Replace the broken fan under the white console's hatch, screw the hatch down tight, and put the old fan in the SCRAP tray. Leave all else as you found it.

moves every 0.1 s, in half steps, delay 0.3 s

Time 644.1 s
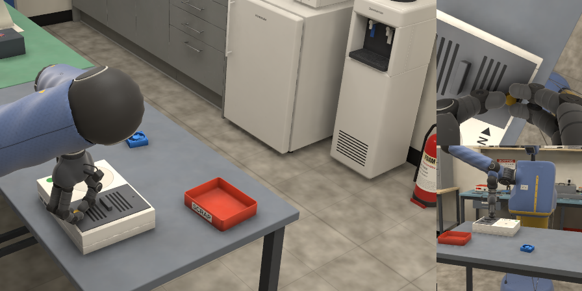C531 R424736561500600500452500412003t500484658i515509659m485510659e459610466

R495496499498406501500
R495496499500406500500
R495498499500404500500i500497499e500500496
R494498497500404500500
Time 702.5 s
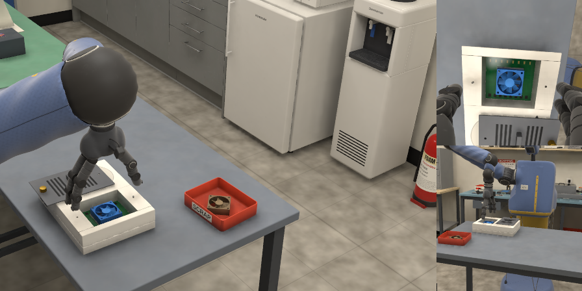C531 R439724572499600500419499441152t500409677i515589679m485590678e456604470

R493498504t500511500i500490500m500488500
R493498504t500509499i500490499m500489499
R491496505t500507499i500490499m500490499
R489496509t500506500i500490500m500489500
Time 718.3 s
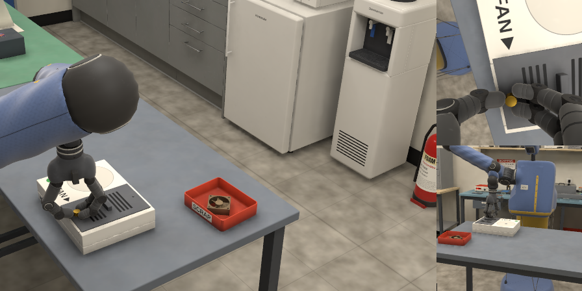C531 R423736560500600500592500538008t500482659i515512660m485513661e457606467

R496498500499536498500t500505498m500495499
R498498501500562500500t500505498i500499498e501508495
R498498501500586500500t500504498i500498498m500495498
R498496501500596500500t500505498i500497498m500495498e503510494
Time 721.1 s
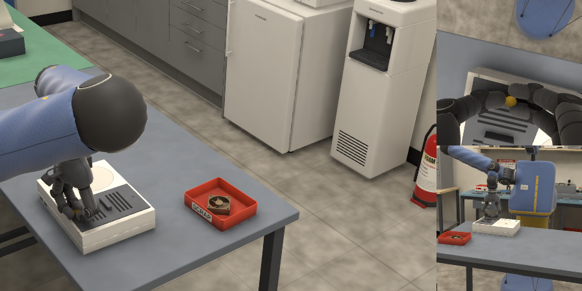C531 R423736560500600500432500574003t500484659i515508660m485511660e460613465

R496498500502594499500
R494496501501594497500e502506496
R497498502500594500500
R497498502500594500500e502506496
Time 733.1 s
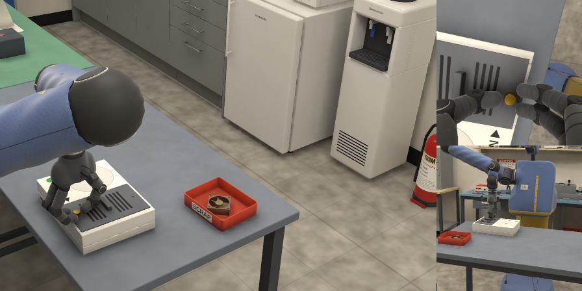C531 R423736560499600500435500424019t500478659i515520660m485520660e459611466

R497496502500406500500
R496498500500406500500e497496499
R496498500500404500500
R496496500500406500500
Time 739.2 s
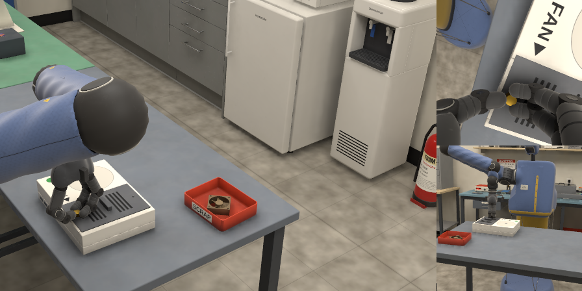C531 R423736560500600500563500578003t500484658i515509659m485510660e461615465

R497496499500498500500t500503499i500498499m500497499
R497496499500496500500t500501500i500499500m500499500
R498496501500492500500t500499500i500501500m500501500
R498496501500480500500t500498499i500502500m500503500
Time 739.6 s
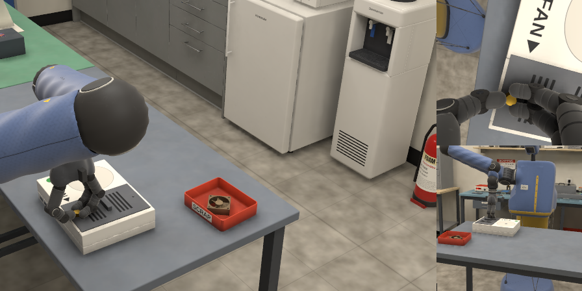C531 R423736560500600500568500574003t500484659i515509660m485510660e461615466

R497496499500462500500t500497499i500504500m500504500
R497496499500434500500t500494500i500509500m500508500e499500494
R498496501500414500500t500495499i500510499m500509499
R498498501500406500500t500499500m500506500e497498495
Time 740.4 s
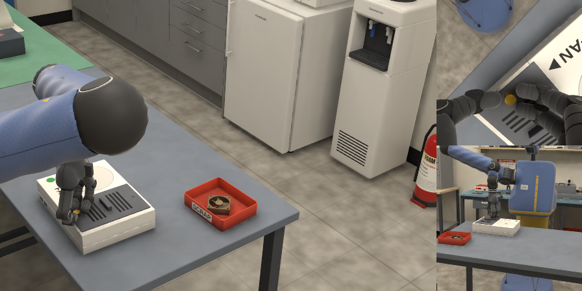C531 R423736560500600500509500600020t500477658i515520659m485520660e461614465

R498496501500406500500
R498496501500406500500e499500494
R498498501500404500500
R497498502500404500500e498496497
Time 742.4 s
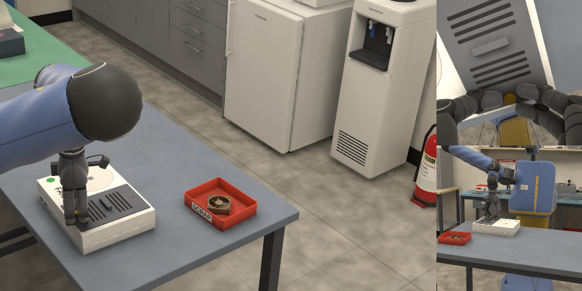C531 R423736560499600500532500405019t500479659i515520660m485520660e459609466

R497498499500406500500e498500497
R497498499498404501500
R496498500500404500500e498498497
R496500500500404500500
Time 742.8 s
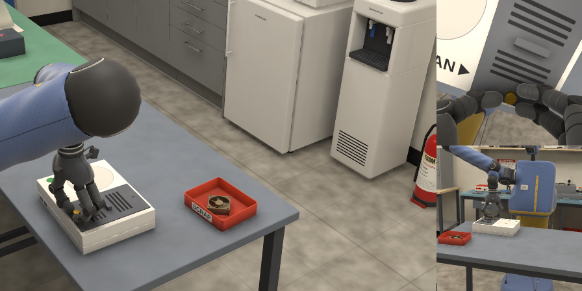C531 R423735560500600500581500441019t500479659i515520660m485520660e458608467

R497498499500414500500
R498498501500450500500
Re498498497
R497498499500498500500
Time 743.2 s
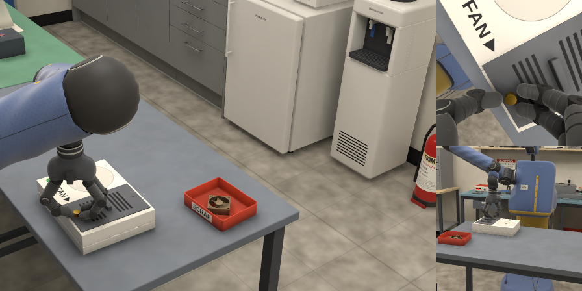C531 R423736560500600500598500518019t500479659i515520660m485520660e457607467

hold
hold
Rt500505500i500495500m500495500
hold
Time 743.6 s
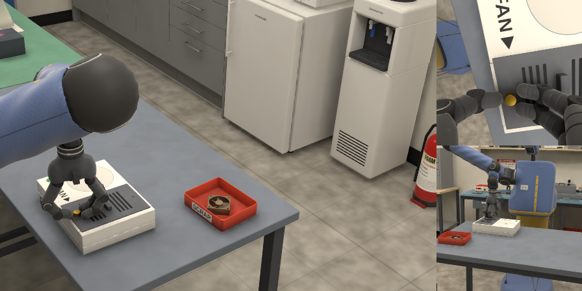C531 R423736560500600500592500540019t500479659i515520660m485520660e457606467

R497496502499502498500i500495500m500495500
Rt500499500i500495500m500495500
R498498501500502500500t500498500i500495500m500495500
R497498499500504500500i500495500m500495500
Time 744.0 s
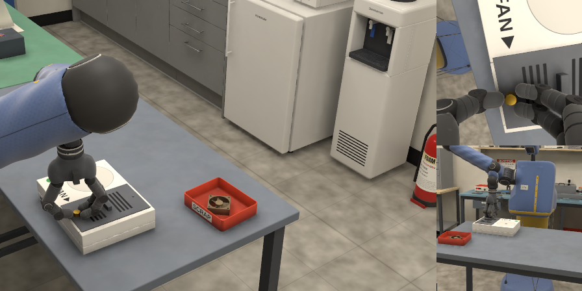C531 R423736560500600500592500539012t500482659i515517660m485517660e457606467

R497498499500506500500i500495500m500501500
R496498500500510500500t500502499i500499499m500499499
R496498500500520500500t500505498i500497498m500497498
R496498500500536500500t500506497i500497497m500495497
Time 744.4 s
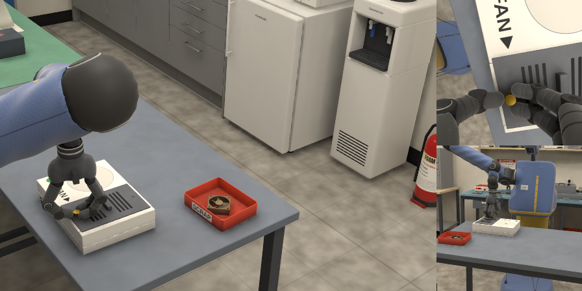C531 R423736560500600500593500538008t500481659i515512661m485512661e457606468

R497498502500562500500t500504498i500497498m500496498
R498496501500584500500t500504498i500497498m500496498e503508494
R498496501499596498500t500505498i500496498m500496498
R498496501501598497500t500506497m500495498e502508496
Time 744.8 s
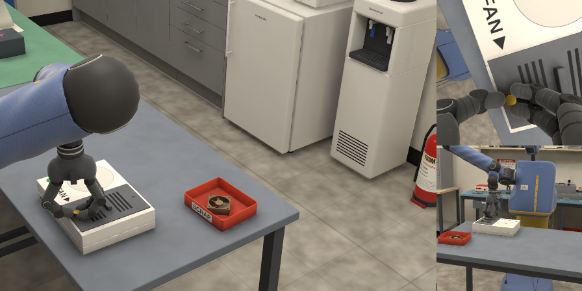C531 R423736560500600499597500522005t500483658i515511660m485511660e457607468

R498498501502598499500
R497496499502598499500t500507496i500494497m500494497e503510489
R497496499500598500500m500494498
R497496499500598500500e502508492
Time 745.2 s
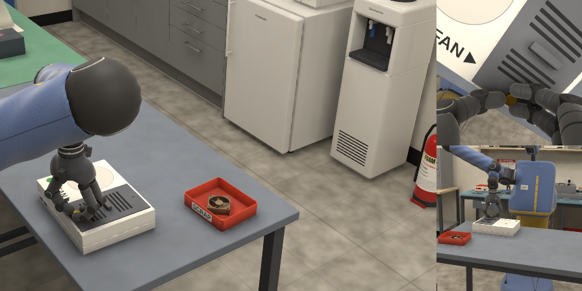C531 R423736560500600499590500457004t500484658i515510660m485510659e458608468

R497496499500598500500
R497496499499598498500e504510495
R497496499499598498500
R497498499502598499500e503510489
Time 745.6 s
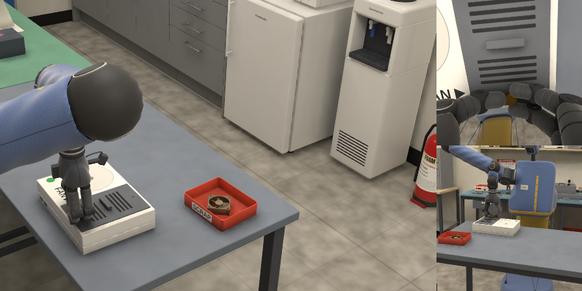C531 R423736561499600500538500407003t500484658i515509660m485509660e459609467

R496498498502600499500
R496496498500596500500e501508490
R496496498500594500500
R496496498499594498500
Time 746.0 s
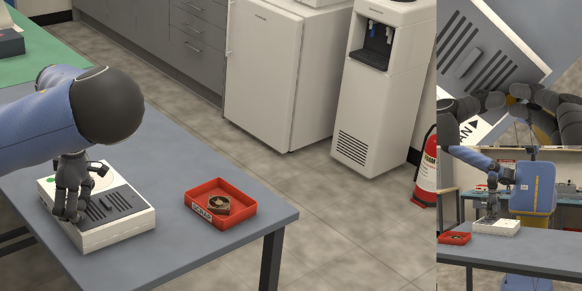C531 R423736561499600500466500406003t500484658i515509660m485509660e459611466

R496498498499594498500e505508493
R496498498499594498500
R496496498502594499500e499506491
R496496498502592499500
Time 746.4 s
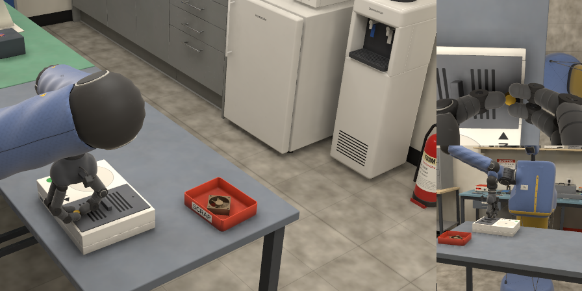C531 R424736560499600500412500452003t500483658i515509660m485509660e460612465

R496496498500594500500
R495498499499594498500e505508497
R495496499499594498500
R495496499500594500500e501504495
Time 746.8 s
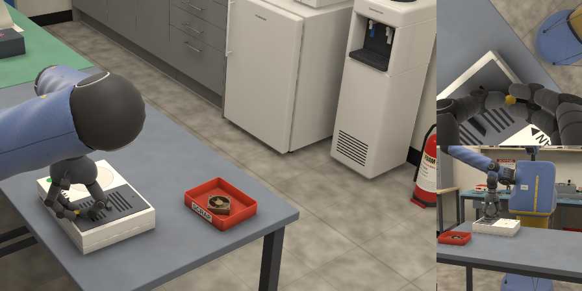C531 R424736560500600501402500520003t500483658i515509659m485509660e460613464

R495498499502594499500
R495496499501594497500e502506496
R495496499499594498500i500496498m500495497
R496496500500594500500e501506495
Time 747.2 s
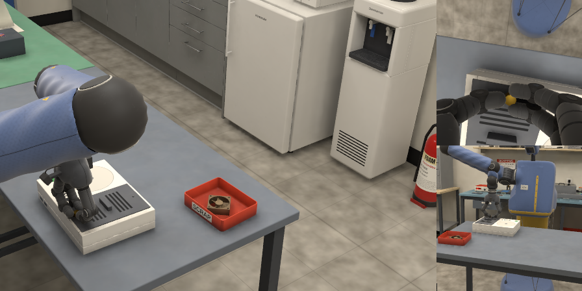C531 R424736560500600500438500578003t500484658i515509659m485509660e460614465

R496496500500594500500
R496496500500594500500e502508496
R496498500499594498500t500508496i500495498m500494497
R496496500501578497500
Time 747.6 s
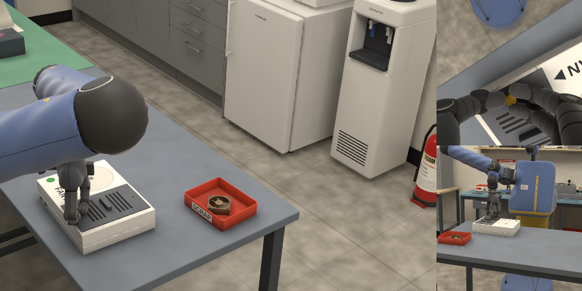C531 R423736560500600500495500600003t500484658i515509660m485510660e461614465

R496496500502540499500
Re498500492
Rt500506496
Rt500507497i500494497
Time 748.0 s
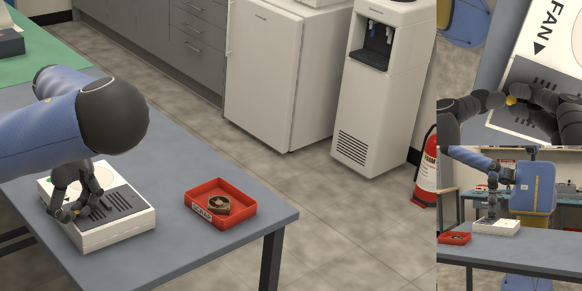C531 R423736560501600499564500577003t500484658i515509660m485510660e461615466

Rt500506497i500495497m500495497
R498496501500498500500t500502498i500501498m500500498
R498496501500490500500t500496500i500508500m500507500
R497496499500478500500t500494500i500510500m500509500
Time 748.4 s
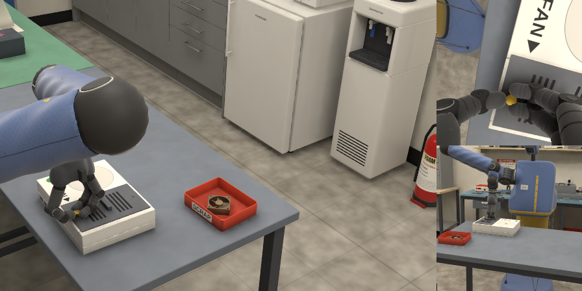C531 R423736560500600500568500574003t500484658i515509660m485510660e461615465

R498494501500458500500i500510501m500509501
R498496501500430500500i500506500e499502494
R498498501499412498500i500502500m500502500
R497498499499404498500e498498497
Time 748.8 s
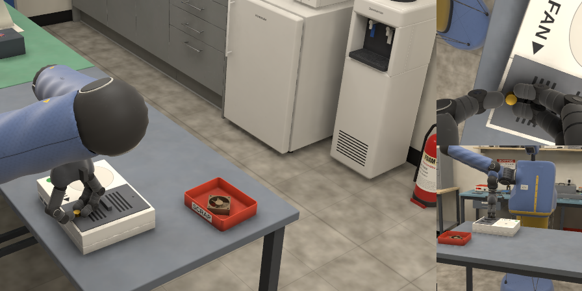C531 R423736560500600500558500581015t500480659i515517660m485517660e461615465

R497498499498402501500i500499500
R498496501498402501500t500501500e500502493
R498498501500402500500
R498498501500404500500e499500494
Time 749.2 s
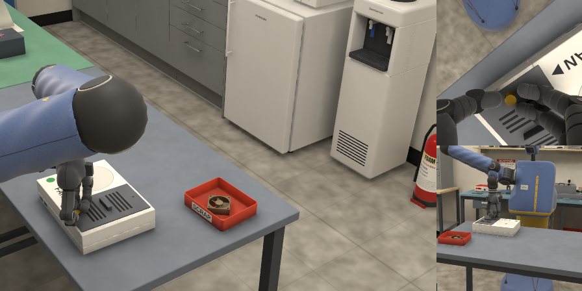C531 R423736560501600500497500600020t500478659i515521660m485520660e461614465

R498498501500404500500
R497496502500404500500e499498494
R497496502500402500500
R498496501500402500500e496498498
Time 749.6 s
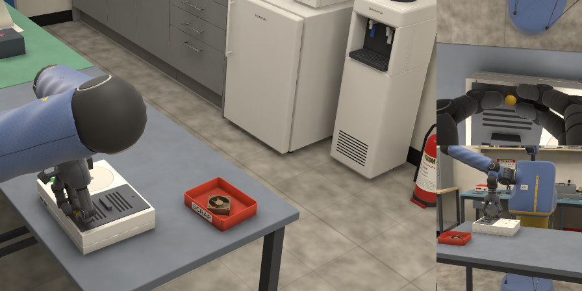C531 R423736560500600501431500573019t500479658i515520660m485520660e460614465

R498498501500404500500
R497498502500404500500e499500498
R497498502500402500500
R497496502500404500500e497498499
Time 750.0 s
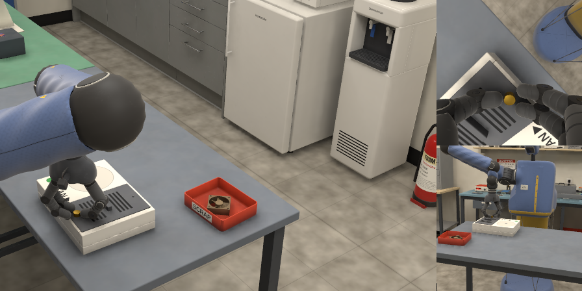C531 R423736560500600501400500509019t500479658i515520660m485520660e460613465

R497498499500404500500
R496498500500404500500e497498499
R496498500500404500500
R497496502500404500500
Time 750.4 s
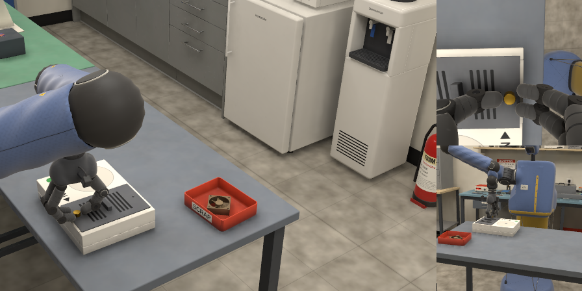C531 R423736560499600501420500440019t500479658i515520660m485520660e459612465

R497498502500402500500e498498501
R496498500500402500500
R496498500500404500500e497496502
R496498500500422500500
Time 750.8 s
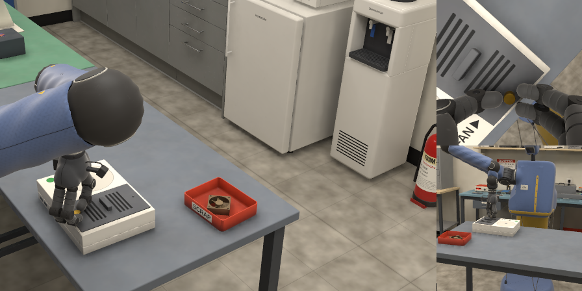C531 R423736560499600500479500402019t500479658i515520660m485520660e459611466

R497498499500458500500
R497498499
hold
hold
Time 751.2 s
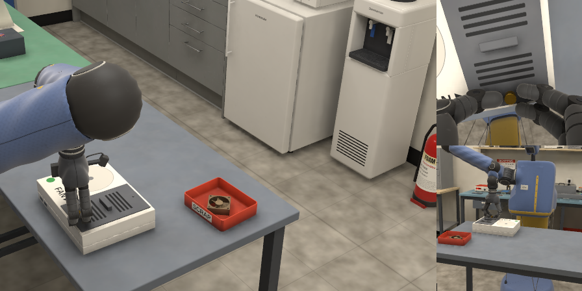C531 R423736560499600500540500408019t500479658i515520660m485520660e458609467

R497496502499502498500t500505500i500495500m500495500
R499496503
Ri500495500m500495500
Rt500498500i500495500m500495500
R497498499500502500500i500495500m500495500
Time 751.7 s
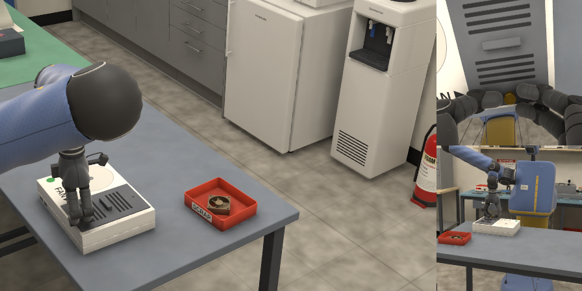C531 R423736560499600500541500409017t500480658i515519660m485519660e458609467

R497498499500504500500i500495500m500495500
R497498502500506500500i500495500m500500499
R497498502500510500500t500501500i500498500m500499500
R497498502500520500500t500505498i500498498m500496498
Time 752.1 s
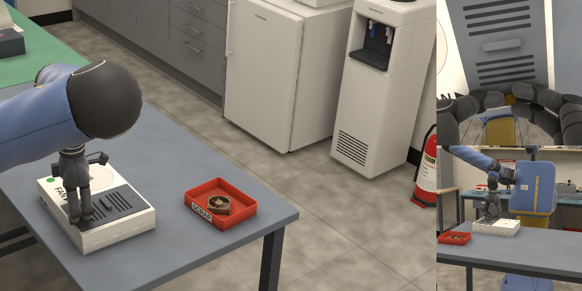C531 R423736561500600499540500409009t500481659i515513660m485513660e458609467

R497498502502536499500t500510495i500494496m500492496
R497498502501560497500t500513493i500491494m500489494e502506496
R497496499499582498500t500511494i500492495
R497496499500594500500e502508492
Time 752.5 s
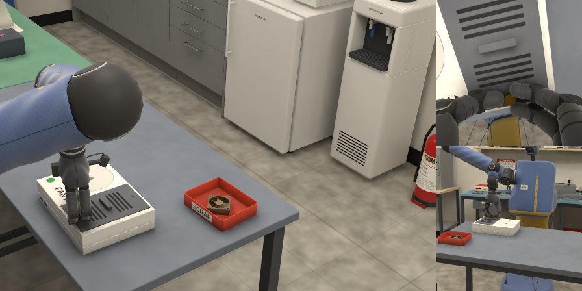C531 R423736561499600499532500405007t500482658i515510660m485512660e459609467

R497496499500596500500t500510494
R497496499500596500500t500512494i500491496m500489495e503508489
R497496499500596500500
R497496499501596497500e505510488
